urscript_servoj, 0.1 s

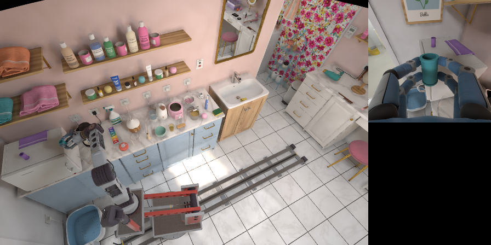R joints 73 -3 106 75 77 -9, 663 -351 596, 95 11 -30, 11 -99 -1, 28, tips 19 -22 146, 18 22 146, -18 22 146, -18 -22 146. Torso joints 312. Base. Camera -86 456 1765, -8 -59 -80, -99 14 -1
servoj([1.2773, -0.0476, 1.8432, 1.3016, 1.3381, -0.1581])
rq_move(199)
set_thumb([0.019, -0.022, 0.146])
set_index([0.018, 0.022, 0.146])
set_middle([-0.018, 0.022, 0.146])
set_ring([-0.018, -0.022, 0.146])
set_torso([0.312])
set_base([0.000, 0.000, 0.0000])

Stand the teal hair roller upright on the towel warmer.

servoj([1.2785, -0.0472, 1.8425, 1.3021, 1.3403, -0.1586])
rq_move(228)
set_thumb([0.018, -0.011, 0.143])
set_index([0.017, 0.006, 0.141])
set_middle([-0.019, 0.006, 0.141])
set_ring([-0.019, -0.006, 0.140])
set_base([0.013, 0.005, 0.0179])
